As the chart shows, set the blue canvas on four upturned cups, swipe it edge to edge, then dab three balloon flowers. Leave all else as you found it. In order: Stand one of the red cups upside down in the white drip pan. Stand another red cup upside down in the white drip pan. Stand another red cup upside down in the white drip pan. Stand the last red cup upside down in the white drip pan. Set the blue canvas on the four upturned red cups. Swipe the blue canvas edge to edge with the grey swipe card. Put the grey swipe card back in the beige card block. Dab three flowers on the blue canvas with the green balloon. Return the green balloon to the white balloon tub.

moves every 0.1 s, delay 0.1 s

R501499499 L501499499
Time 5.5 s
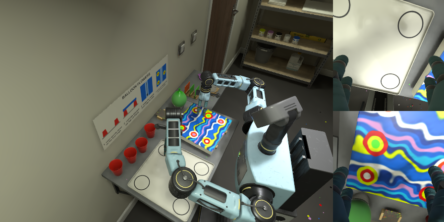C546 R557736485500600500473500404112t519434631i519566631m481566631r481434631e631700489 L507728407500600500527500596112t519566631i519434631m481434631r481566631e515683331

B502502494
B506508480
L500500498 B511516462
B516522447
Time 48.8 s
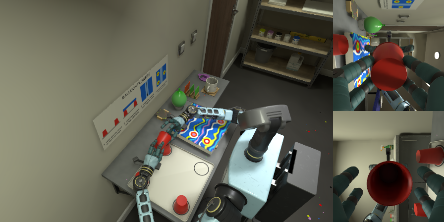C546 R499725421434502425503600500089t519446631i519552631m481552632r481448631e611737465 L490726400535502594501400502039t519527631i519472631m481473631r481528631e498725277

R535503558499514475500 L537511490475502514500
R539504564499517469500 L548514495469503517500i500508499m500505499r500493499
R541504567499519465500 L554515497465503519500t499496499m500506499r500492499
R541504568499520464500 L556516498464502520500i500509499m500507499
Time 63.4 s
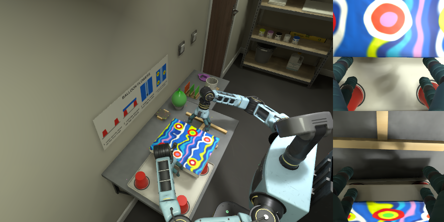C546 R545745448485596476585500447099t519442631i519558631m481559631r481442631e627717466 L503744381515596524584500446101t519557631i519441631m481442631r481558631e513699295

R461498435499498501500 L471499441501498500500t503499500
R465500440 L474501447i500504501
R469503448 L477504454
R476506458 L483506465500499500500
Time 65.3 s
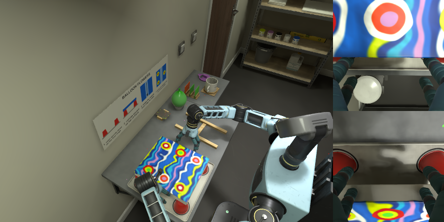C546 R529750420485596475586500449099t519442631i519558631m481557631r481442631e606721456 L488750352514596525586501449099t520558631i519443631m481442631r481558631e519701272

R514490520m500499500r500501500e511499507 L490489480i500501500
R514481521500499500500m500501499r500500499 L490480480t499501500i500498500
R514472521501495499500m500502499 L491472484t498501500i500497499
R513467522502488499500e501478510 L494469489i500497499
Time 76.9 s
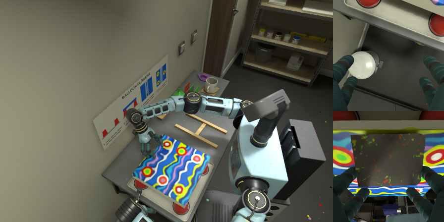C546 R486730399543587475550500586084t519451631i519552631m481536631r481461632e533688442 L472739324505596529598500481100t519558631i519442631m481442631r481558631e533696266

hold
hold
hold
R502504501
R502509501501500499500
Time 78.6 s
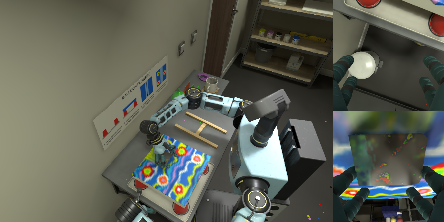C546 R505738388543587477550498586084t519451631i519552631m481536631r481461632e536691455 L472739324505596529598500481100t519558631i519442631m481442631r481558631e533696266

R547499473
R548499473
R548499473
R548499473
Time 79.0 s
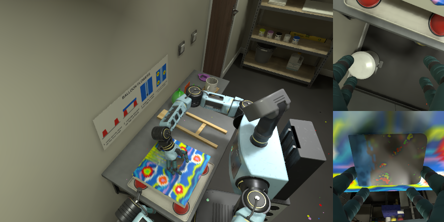C546 R519738380543587477551498586084t519451631i519552631m481536631r481461632e537690458 L472739324505596529598500481100t519558631i519442631m481442631r481558631e533696266

R547499473
R547499473
R547499474
R546499474
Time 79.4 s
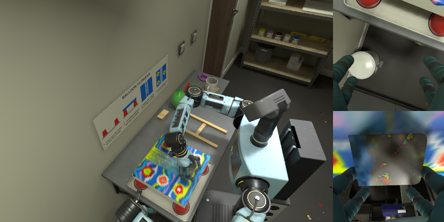C546 R534738371543587476551498586084t519451631i519552631m481536631r481461632e536690456 L472739324505596529598500481100t519558631i519442631m481442631r481558631e533696266

R544500475
R541500477e496494485
R535499481
R528496485
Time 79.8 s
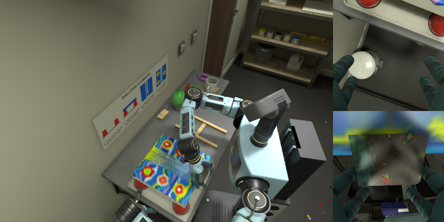C546 R548738363543587477550498586084t519451631i519552631m481536631r481461632e535689452 L472739324505596529598500481100t519558631i519442631m481442631r481558631e533696266

R520489490
R512481497
R503476510499497501500
R494475525499493502500
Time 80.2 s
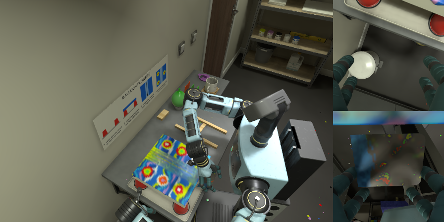C546 R555736359543587476550498586084t519451631i519552631m481536631r481461632e534686448 L472739324505596529598500481100t519558631i519442631m481442631r481558631e533697267

R485482545499487504500
R479490562499482506500
R475497574498479508500
R473501580498478509500
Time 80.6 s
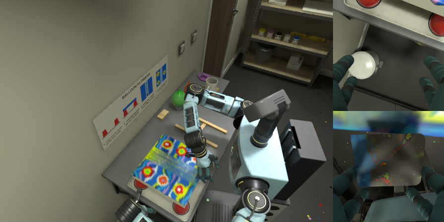C546 R552729370542588480541501591084t519451631i519552631m481536631r481461632e537685457 L472739324505596529598500481100t519558631i519442631m481442631r481558631e533697267

R473504582498477509500
R473505583499476509500
R472505583499476509500
R472504584499476509500e539505542
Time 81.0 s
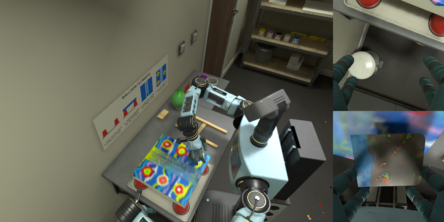C546 R542730395538592486518508598084t519451631i519552631m481536631r481461632e546688474 L472739324505596529598500481100t519558631i519442631m481442631r481558631e533697266

R472504584499476509500e539505537
R472504584499476509500i500490501m500501500r500499500e540502533
R473505584500477509500
R473505584500477510500
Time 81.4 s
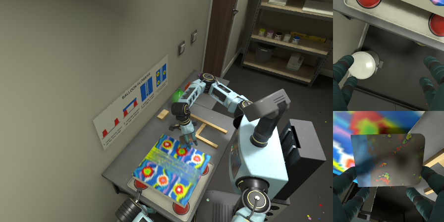C546 R533732421531595492492511599084t519451631i519552631m481536631r481461632e559690487 L472739324505596529598500481100t519558631i519442631m481442631r481558631e533697266

R473505584499477510500
R472506584499476510500
R473509584499476509500
R473514583500476509500
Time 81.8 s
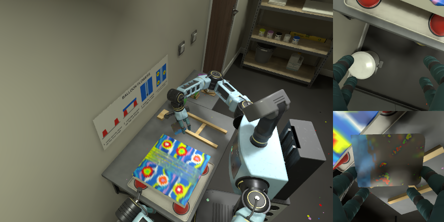C546 R523733446523597497467511594084t519451631i519552631m481537631r481461632e570692495 L472739324505596529598500481100t519558631i519442631m481442631r481558631e533697266

R474520582499477510500
R474525580499477510500
R474529580499477510500e514506505
R474531579500477510500e507504503
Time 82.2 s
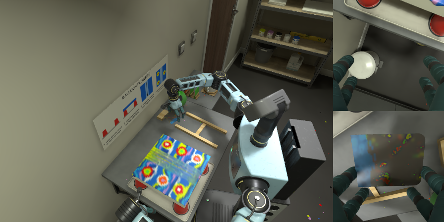C546 R514739472514599498444509582084t519451631i519552631m481537631r481461632e578694498 L472739324505596529598500481100t519558631i519442631m481442631r481558631e533697266

R475533577500477510500
R476535573500478509500
R478538562500482508500
R479540549501487506500
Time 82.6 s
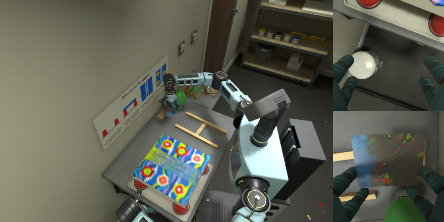C546 R505749495504600498425505566084t519451631i519552631m481537631r481461632e579696498 L472739324505596528598500481100t519558631i519442631m481442631r481558631e533697266

R483542532501492504500
R487541519
R492536509
R497531504
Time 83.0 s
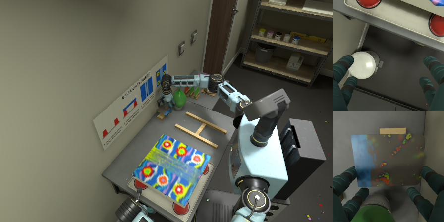C546 R498761508500600498418501557084t519451631i519552631m481537631r481461632e574700496 L472739324505596528598500481100t519558631i519442631m481442631r481558631e533697266

R500523502
R501516501
R501509500
hold
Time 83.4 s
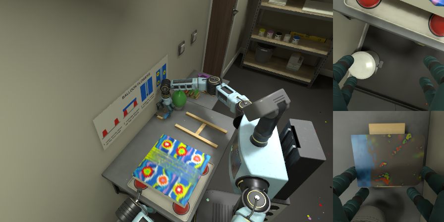C546 R497770509499600498417501556084t519451631i519552631m481537631r481461632e572702495 L472739324505596528598500481100t519558631i519442631m481442631r481558631e533697266

hold
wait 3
R500500499
R500499498
hold
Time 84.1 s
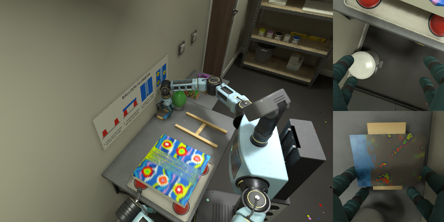C546 R497771509499600499417500556084t519451631i519552631m481537631r481461632e572703495 L472739324505596528598500481100t519558631i519442631m481442631r481558631e533697266

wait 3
Rt500503500i500495500
Rt500501500i500501500
Rt500498500i500502500m500502500r500498500
Rt500496500i500504500m500505500r500495500
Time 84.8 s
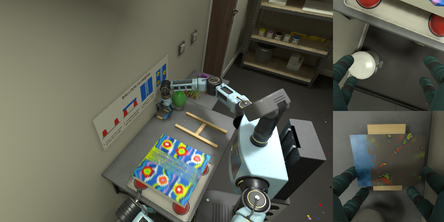C546 R497771509499600499417500556086t519451631i519553631m481537631r481461632e572703495 L472739324505596528598500481100t519558631i519442631m481442631r481558631e533697266

Rt500489500i500510500m500517500r500484500
Ri500510500m500520500r500483500
Rt500496500i500504500r500487499
Ri500500499m500508499
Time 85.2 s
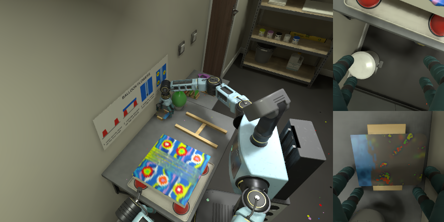C546 R497771509499600499417500556103t519441631i519560631m481550632r481449632e572703495 L472739324505596528598500481100t519558631i519442631m481442631r481558631e533697266

R500498500i500499499
R501494500
R503485498
R506474496
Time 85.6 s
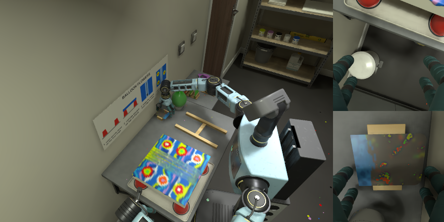C546 R497771509499600499417500556101t519441631i519559631m481558631r481442631e572703495 L472739324505596528598500481100t519558631i519442631m481442631r481558631e533697266

R511463494500502501500t500492500i500507500m500508500r500492500
R517455493500506501500
R520451495500514502500
R520451498499524502500
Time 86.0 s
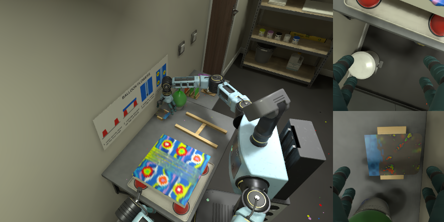C546 R499761507498600499418499558112t519435631i519564631m481564631r481437631e576700497 L472739324505596528598500481100t519558631i519442631m481442631r481558631e533697266

R517452503499532503500r500499500
R515453506498538504500
R513455509498541504500
R513455510498542504500
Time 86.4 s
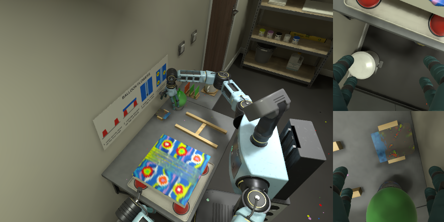C546 R505746508495600499439497579112t519433631i519566631m481566631r481434631e584696500 L472739324505596528598500481100t519558631i519442631m481442631r481558631e533697266

R513457510499542504500
R515459511499543504500
R517465514499543505500
R522473519499543505500
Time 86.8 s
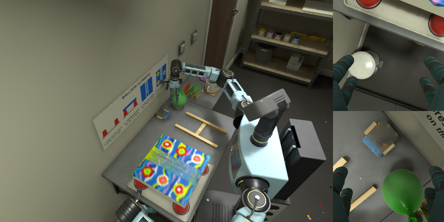C546 R508732511490599501481497598112t519433631i519566631m481566631r481434631e589693501 L472739324505596528598500481100t519558631i519442631m481442631r481558631e533697266

R526483523499542505500
R528492525499540504500
R527497524499535504500
R522499519499527503500
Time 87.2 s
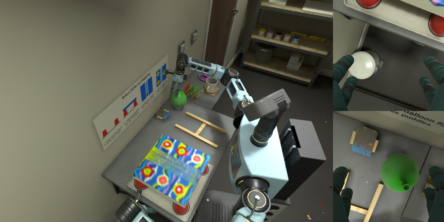C546 R515725518486599506527498596112t519433631i519566631m481566631r481434631e596692502 L472739324505596528598500481100t519558631i519442631m481442631r481558631e533697266

R515500513500518502500
hold
hold
hold
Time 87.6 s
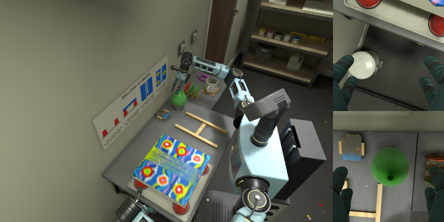C546 R521725523485598509550500587112t519433631i519566631m481566631r481434631e601693502 L472739324505596528598500481100t519558631i519442631m481442631r481558631e533697267

hold
R501506500
R501515501
R501530502
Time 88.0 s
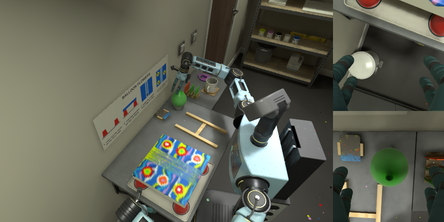C546 R521726524485598509551500586112t519433631i519566631m481566631r481434631e601693502 L472739324505596528598500481100t519558631i519442631m481442631r481558631e533697267

R501542502
R501550501
R501552500t500506500i500494500m500495500r500505500
R501547500
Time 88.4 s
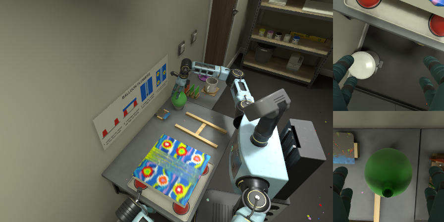C546 R521739524485598509551500586112t519434631i519566631m481566631r481434631e603694502 L472739324505596528598500481100t519558631i519442631m481442631r481558631e533697267

R501541499m500495500r500505500
R501530499t500504501i500493502m500493502r500507502
R501520499t500505500i500495500m500496500r500504500
R501511499t500512500i500489500m500489500r500511500
